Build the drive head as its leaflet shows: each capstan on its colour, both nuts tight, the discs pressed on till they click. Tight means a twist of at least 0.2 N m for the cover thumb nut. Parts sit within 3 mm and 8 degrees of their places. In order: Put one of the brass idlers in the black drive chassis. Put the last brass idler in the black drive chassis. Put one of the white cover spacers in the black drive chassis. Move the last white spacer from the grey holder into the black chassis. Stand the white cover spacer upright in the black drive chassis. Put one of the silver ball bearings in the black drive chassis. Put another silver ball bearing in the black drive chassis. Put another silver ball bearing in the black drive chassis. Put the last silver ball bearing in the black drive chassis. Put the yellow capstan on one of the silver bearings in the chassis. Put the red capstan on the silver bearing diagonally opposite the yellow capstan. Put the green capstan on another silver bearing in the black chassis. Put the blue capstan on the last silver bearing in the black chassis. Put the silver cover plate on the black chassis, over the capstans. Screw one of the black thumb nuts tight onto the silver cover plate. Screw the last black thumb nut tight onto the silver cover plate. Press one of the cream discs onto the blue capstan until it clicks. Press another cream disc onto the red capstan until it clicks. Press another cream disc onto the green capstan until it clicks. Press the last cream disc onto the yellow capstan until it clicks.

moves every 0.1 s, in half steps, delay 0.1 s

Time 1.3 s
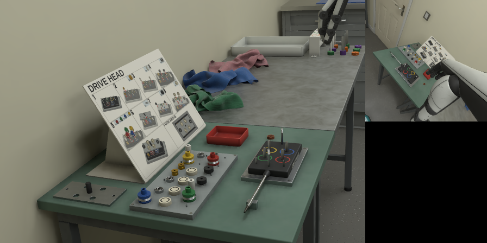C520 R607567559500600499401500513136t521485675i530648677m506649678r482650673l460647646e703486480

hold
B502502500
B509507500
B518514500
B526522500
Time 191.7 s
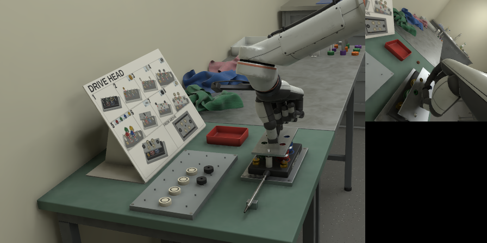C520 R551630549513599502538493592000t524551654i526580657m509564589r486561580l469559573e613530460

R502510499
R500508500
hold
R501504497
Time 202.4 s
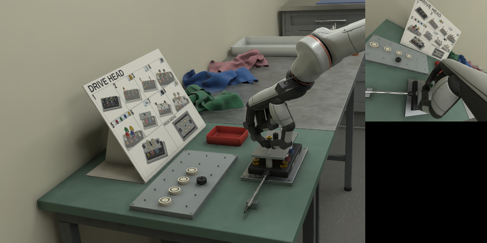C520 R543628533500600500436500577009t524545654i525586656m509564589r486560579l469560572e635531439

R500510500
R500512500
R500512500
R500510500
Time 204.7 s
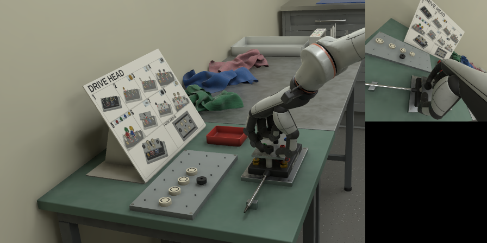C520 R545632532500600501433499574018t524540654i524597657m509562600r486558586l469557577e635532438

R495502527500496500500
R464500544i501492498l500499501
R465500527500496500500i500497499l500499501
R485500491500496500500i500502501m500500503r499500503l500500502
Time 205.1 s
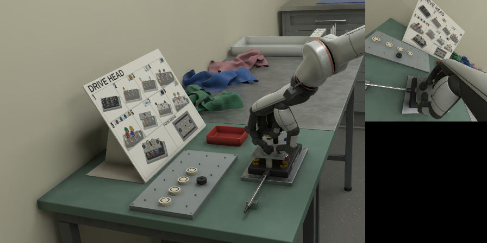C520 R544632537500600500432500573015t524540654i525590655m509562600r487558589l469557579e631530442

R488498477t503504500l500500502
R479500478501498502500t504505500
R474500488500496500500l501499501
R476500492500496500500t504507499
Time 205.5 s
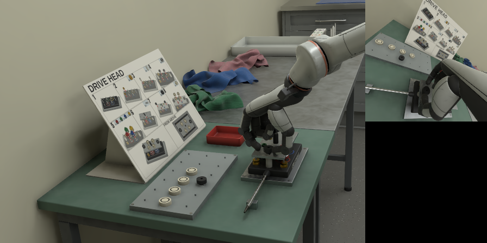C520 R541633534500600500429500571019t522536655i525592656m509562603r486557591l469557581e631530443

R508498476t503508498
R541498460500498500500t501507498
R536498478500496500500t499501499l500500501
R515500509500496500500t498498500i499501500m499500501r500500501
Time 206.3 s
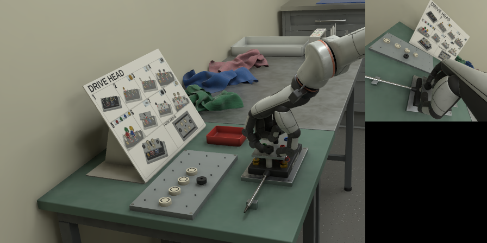C520 R545632532500600501426499567017t524541655i524597657m509562604r486557593l469556583e634531438

R493502526i501492498
R459502540500496500500i501492497
R463502521i500498499m500500501
R485500491502496499500i500502501r500500501
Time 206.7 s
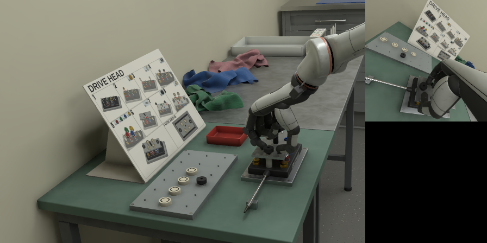C520 R543633537500600500424500565014t524540655i525590656m509562604r486557593l470556583e629530443

R490498476
R482498476501498502500t504504499
R475498483500498500500t505505499
R476500489500496500500t505507498
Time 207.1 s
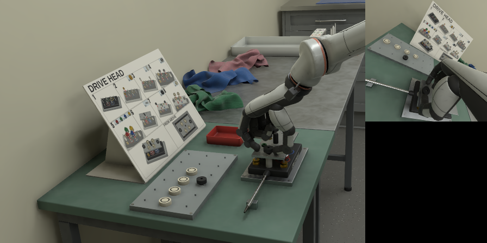C520 R541633534500600500422500563020t522536656i525592657m509562605r486557593l470556584e630530443

R511500476t503508498
R545498462498496501500t501507498
R538498481t499501500
R516500511500496500500t498498501l500500501
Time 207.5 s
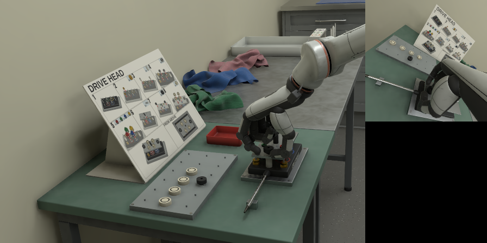C520 R542633529500600501420500560013t527543654i525592657m509562605r486557594l470556584e634531439

R510502527t498497501
R519500526499498498500i499497498
R527500516498498501500
R522500512498496501500i500494498
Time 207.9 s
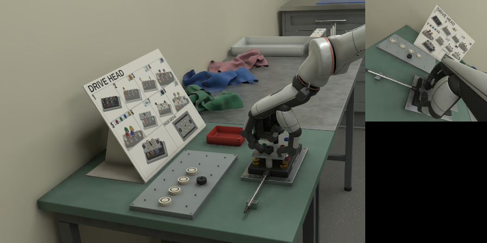C520 R545632532500600501419500558017t525541655i524597658m509562605r486557594l470556585e632531439

R489500524
R454500536500498500500i501492498
R461502517502496499500i500498499
R488500489500496500500i500501500m500500501
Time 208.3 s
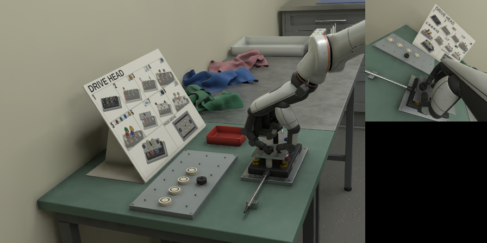C520 R543632538500600500417500556015t524540655i525591656m509562605r486557594l470556585e628530445

R493498474501498502500t502504499
R483500473501498502500t503504499i500502501
R476500480501496502500t504505498
R477500486t504507498
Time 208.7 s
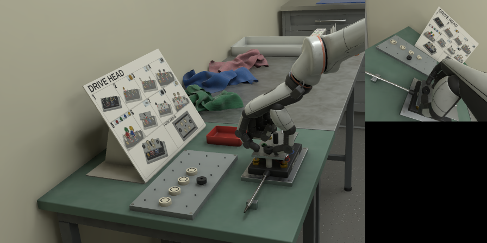C520 R540633534500600500416500554020t522536656i525592656m509562605r486557594l470556585e629530444

R514498477500498500500t503508498
R549498469500496500500t501507498
R541498486500496500500t499501500
R513500513t498498501
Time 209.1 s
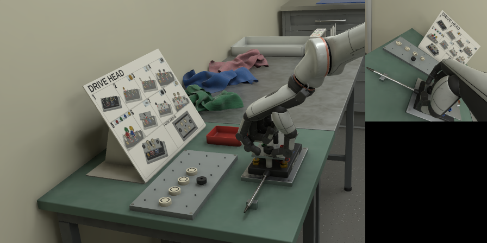C520 R543632529500600501414499552013t526543654i525593657m509562606r486557594l470556585e632531439

R507502526499496498500t498497501i500497499
R514500526i499496499
R524500520499498498500
R521502515497496499500i500494498
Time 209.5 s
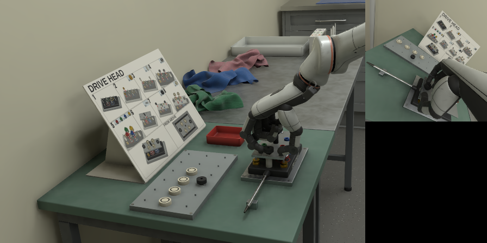C520 R545632532500600501413499549017t524541655i524597658m509562606r486557594l470556585e630531440

R486502523i501493497
R453502530500496500500i501492497
R461500513i500498499
R487500487501498502500i500501501
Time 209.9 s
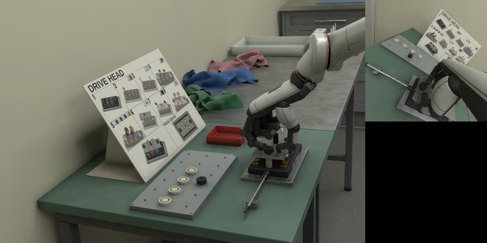C520 R542633538500600500412500547015t524540655i525591655m509562605r486557594l470556585e626529447

R495498473501496502500i500502501
R487500472t504504499i500502501
R479500478501498502500t504505499
R480498484501498502500t504507498
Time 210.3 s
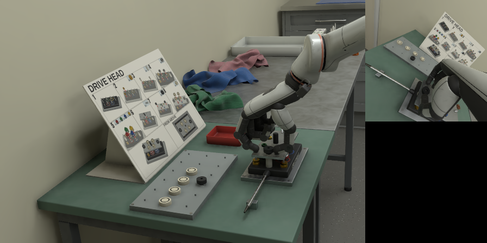C520 R540633534500600500410500544020t522536656i525592656m509562605r486557594l470556585e627530446

R515498479500496500500t502508498
R551498472t501507498
R541498491500496500500t499502500
R513500513t499498501
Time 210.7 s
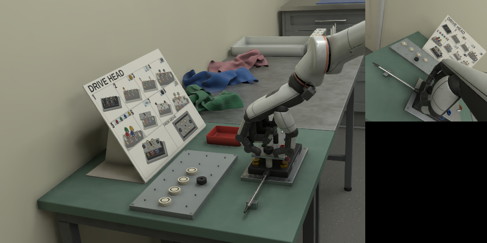C520 R543633529500600501409499542013t526543654i525593656m509562606r486557594l470556585e631531440

R504502528499496498500
R511502529t499498500i499497499
R521500522500498500500t499499500i499496499
R521500518500496500500i500494498
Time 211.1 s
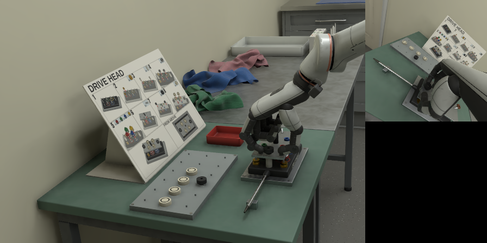C520 R545632533500600501408500539017t525541655i524597657m509562606r486557594l470556585e628530443

R485500521
R448502526500498500500i501492498
R453500520500498500500i500498500
Ri500501501
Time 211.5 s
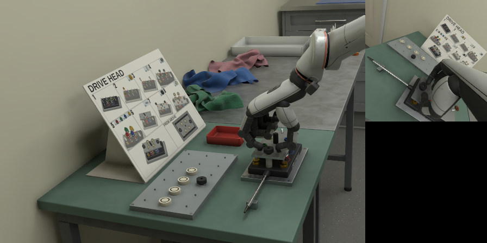C520 R544632537500600500407500538015t524540655i524592656m509562605r486557594l470556585e625529449

Rt502504499i500502500
Ri500502500
R498500497t503505498
R500500486500500500500t503506498
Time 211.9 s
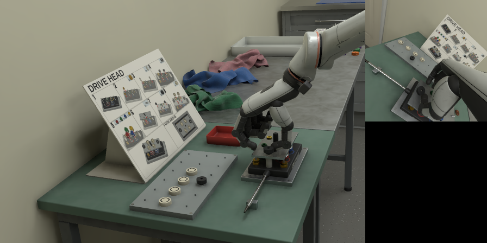C520 R540632539500600500407500536019t522537656i525592656m509562605r486557594l470556585e624529451

R501500476500498500500
R497498469t505506498
R490498469499498498500t506507498
R480500475499498498500
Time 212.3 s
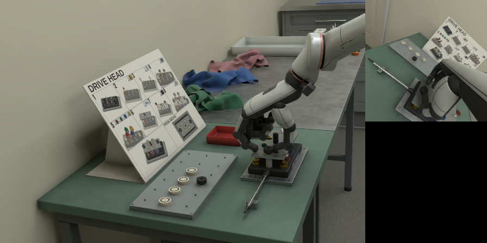C520 R540633535499600501406499535019t521537655i525593656m509562605r486557594l470556585e625529448

R479500482500498500500t505510498
R517498482500496500500t502509498
R554498480t500507498
R543498494498496501500t498499500
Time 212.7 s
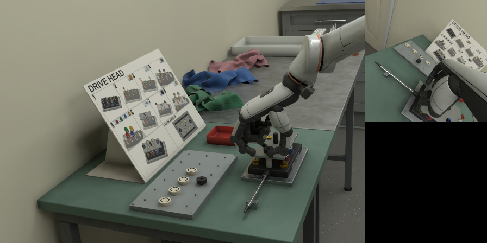C520 R540633530500600501405500533012t528544654i525593656m509562606r486557594l470556585e627530445

R511500514t497495501
R501502528499496498500t497495502
R509500530499496498500t498497501i500497499
R518500524
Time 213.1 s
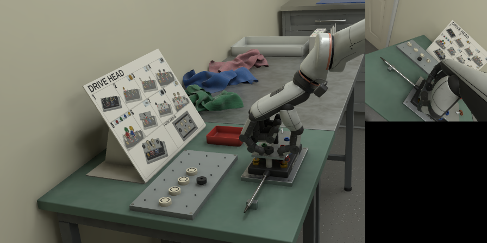C520 R544632531499600500405499530015t525542654i525595657m509562606r486557594l470556585e627530444

R516500518500498500500i500495499
R481500519500496500500i500494499
R446500520500496500500i501493498
R458502505502496499500i500498499
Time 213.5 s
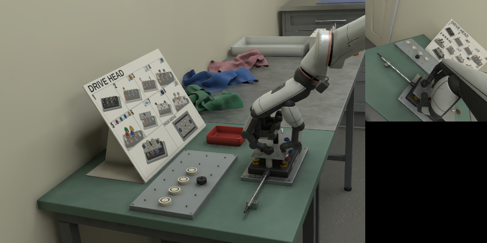C520 R545632536499600500404500528015t525541655i524593657m509562605r486557594l470556585e624529449

R492500484t500501500i500501500
R501498471501498502500
R492500469t504505499
R483500473500498500500
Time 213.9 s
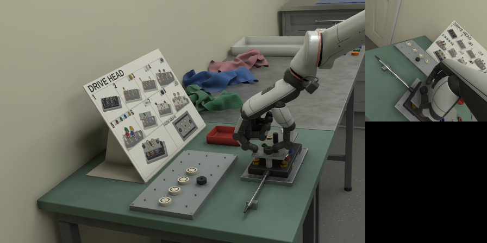C520 R540632535500600500403500525019t521536656i524592656m509562605r486557594l470556585e624529450

R483498477500496500500t505508498
R520498483500496500500t503509497
R557500485500496500500t501508497
R544500498t499502499
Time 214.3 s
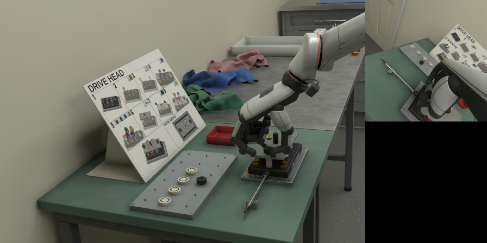C520 R540633530500600501402500522014t526541654i524592656m509562606r486557594l470556585e626529447

R510500515497496499500t498498501
R498502527t498496502
R506500532500496500500
R517500527
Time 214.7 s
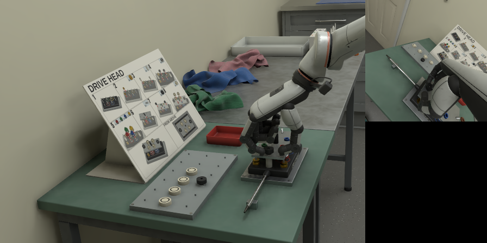C520 R544633532500600500402500519015t525542654i524595657m509562606r486557594l470556585e625529447

R516500521500498500500i500496499
R480500517i500494499
R444500512500496500500i501494498
R457500499i500498499
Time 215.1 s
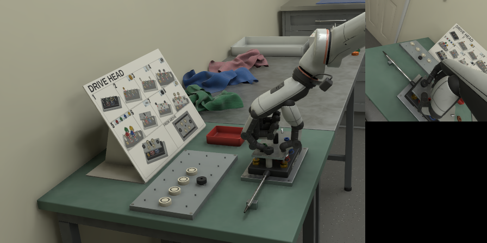C520 R546632536499600500402499518017t524540655i524595657m509562606r486557594l470556585e623529452

R494500483502496499500i500501500
R504500472t502505499
R496500467501498502500t504505499
R486500471498498501500t505506498
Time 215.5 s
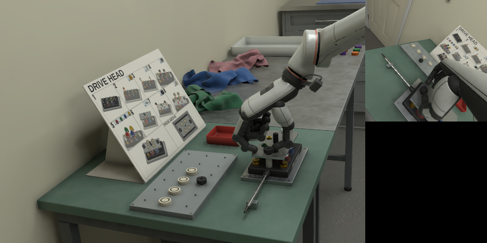C520 R540633535501600501401500514019t521536656i524592656m509562605r486557594l470556585e622529453

R485498476498496501500t505508497
R521498484t503509497
R557498490500498500500t501509497
R543500504500496500500t499502500
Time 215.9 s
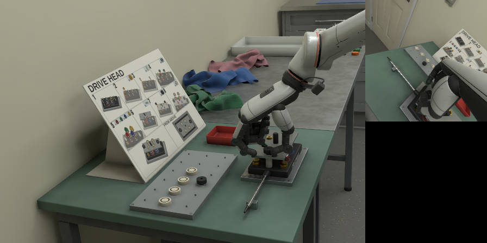C520 R540633530500600500401500512015t526541654i524593656m509562606r486557594l470556585e624529450

R508502516499496498500t498498501
R495502527498496497500t498496502
R502500529499496498500
R513500528
